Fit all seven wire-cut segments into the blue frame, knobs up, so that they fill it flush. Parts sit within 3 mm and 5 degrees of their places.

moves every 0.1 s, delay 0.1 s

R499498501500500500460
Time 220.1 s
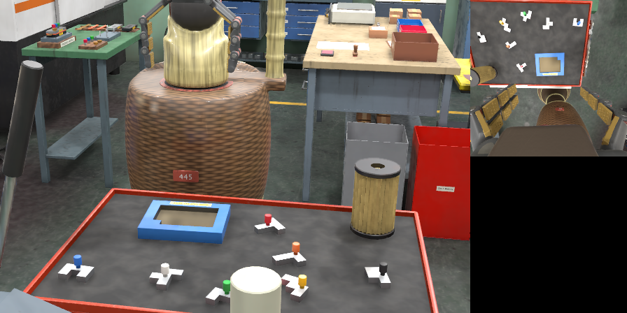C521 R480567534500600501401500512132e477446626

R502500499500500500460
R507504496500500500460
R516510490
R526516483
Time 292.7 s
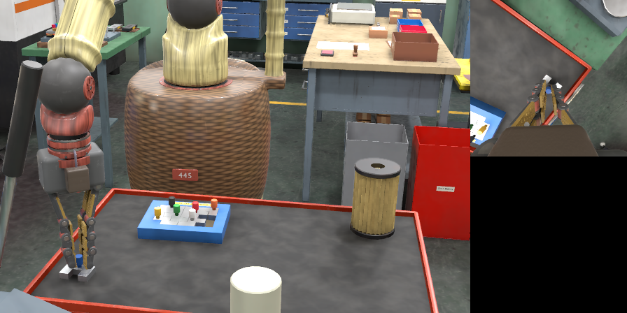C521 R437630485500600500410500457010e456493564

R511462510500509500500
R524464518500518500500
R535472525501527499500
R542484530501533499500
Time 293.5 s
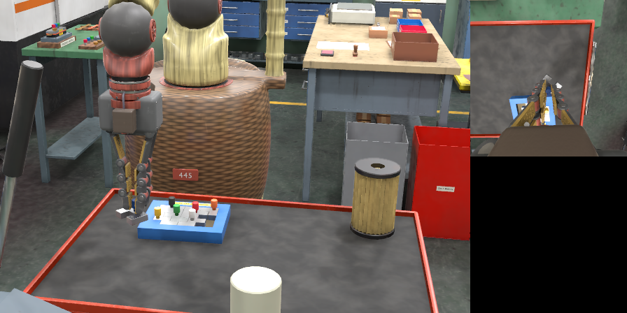C521 R461613502500600499402500521010e469473581

R543499532501535499500
R538501529500532499500
R533503526500528499500
R526507521500522499500
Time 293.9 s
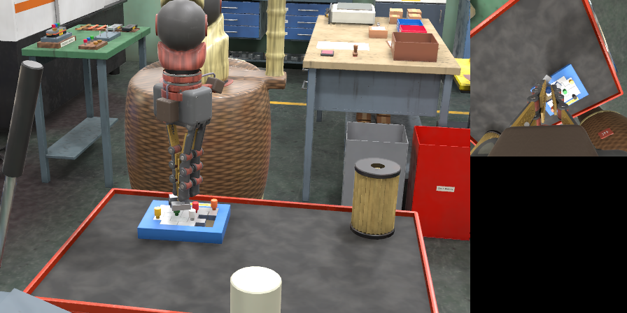C521 R479614515499600499425500567010e478468588

R519509515500516499500
R510510509501510499500
R503508503
R500504501
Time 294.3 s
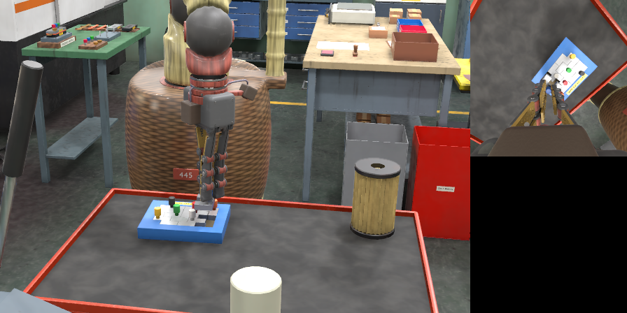C521 R488618522499600500445500583010e482468590

hold
hold
hold
hold
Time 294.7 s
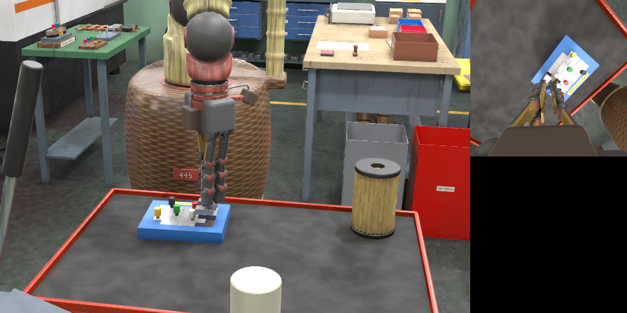C521 R489619522500600500445500584010e482469589

hold
R498498501
hold
hold
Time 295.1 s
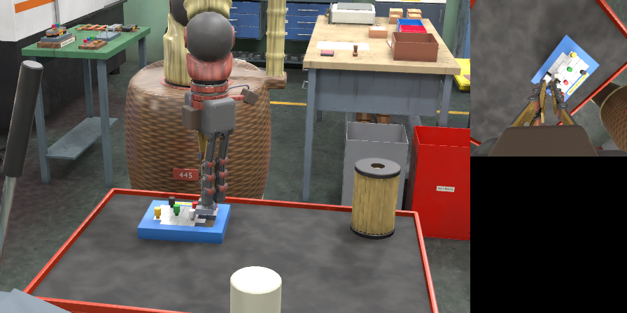C521 R488619522500600500445500584010e482469589

hold
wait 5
R499499501
R500501502
R500502502499501500500
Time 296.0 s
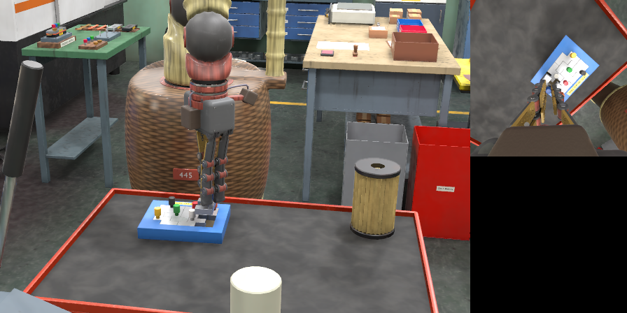C521 R488619522500600500445500584010e482469589

R499503502
R499503501
R499503501
R499503501
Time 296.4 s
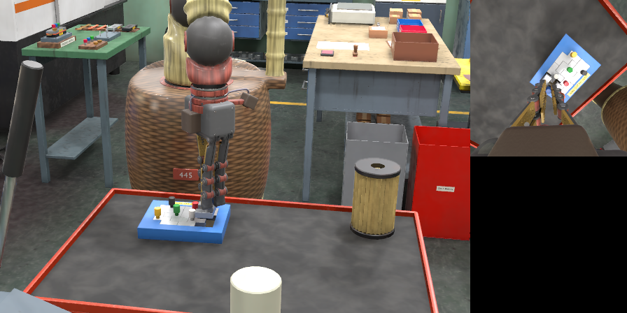C521 R488622522500600500446500584010e482470588

R499503502
R499503501
R499502501
R499502501
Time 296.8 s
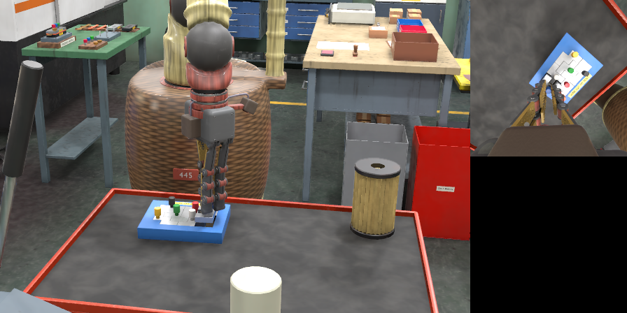C521 R488624522500600500446500584010e483471586

R499502501
R500502501
R500502501
R499502501
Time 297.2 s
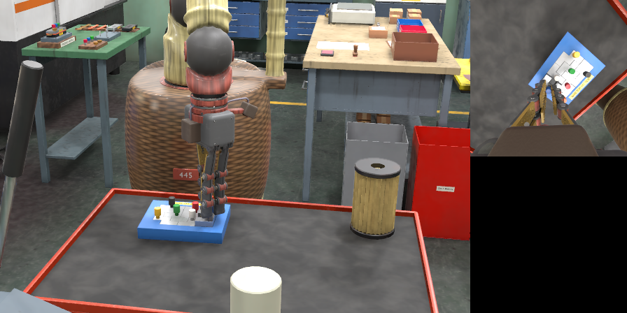C521 R488625522500600500446500584010e483472585

R499501501
R499501501
R499501501
R499501501
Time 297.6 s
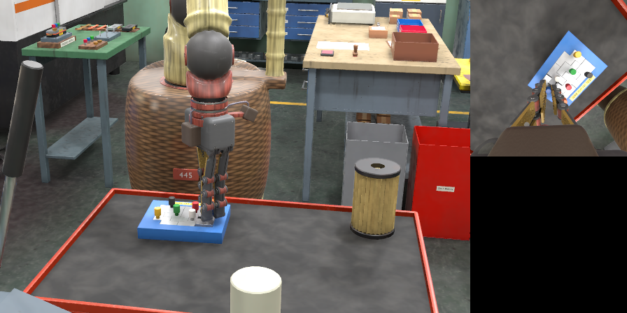C521 R488627522500600500446500584010e483473584

hold
hold
hold
R500499501500500500510
R500499501500500500509
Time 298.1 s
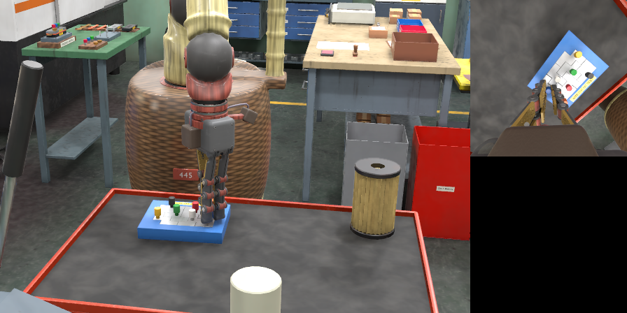C521 R488628522500600500446500584010e483473584

hold
hold
hold
hold
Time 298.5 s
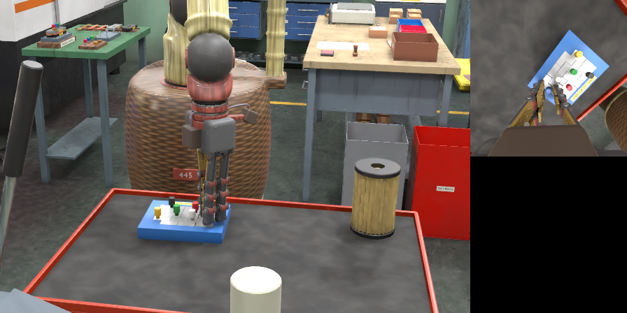C521 R489628522500600500446500584020e483474584

R499495501
R499489501
R499481502
R499470503
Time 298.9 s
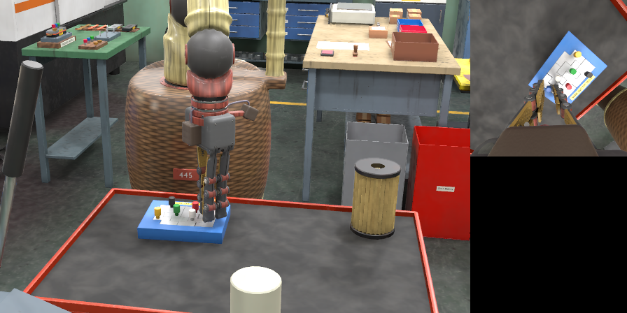C521 R489626522500600500446500584020e483473585

R498462507500500500540
R498460514
R497463520
R497467524
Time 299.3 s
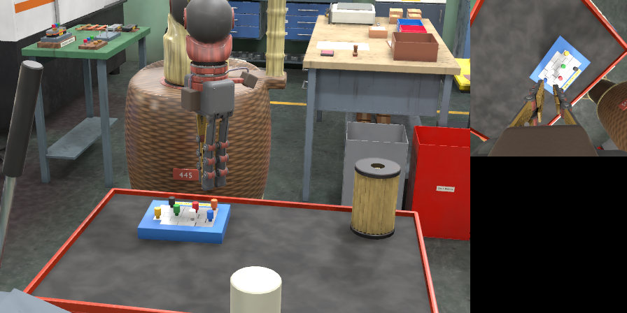C521 R488611526500600499446501584020e482464595

R497474523
R498483518
R499490511
hold
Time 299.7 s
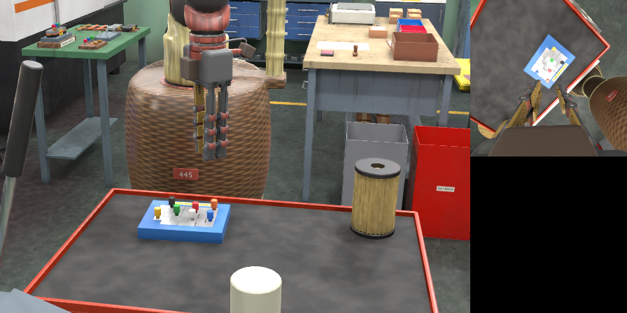C521 R487601534500600499446501584039e481457607

hold
hold
hold
hold
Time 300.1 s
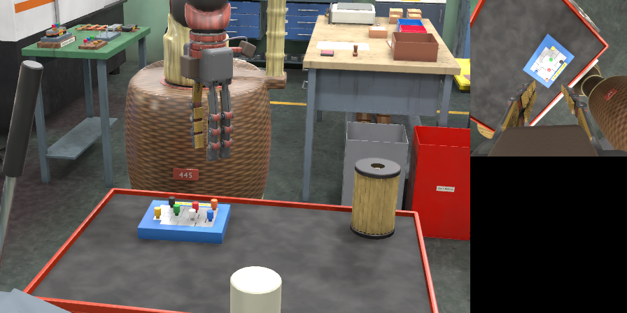C521 R487601534500600500446500584060e481457608

hold
R499498501
hold
hold
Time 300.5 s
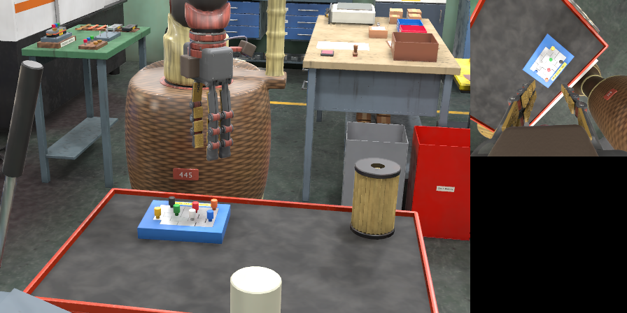C521 R487601535500600500446500584060e481456608

hold
hold
hold
hold
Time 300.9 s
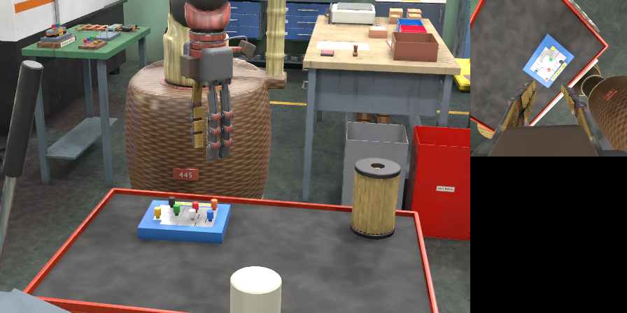C521 R487601535500600500446500584060e481456608

done
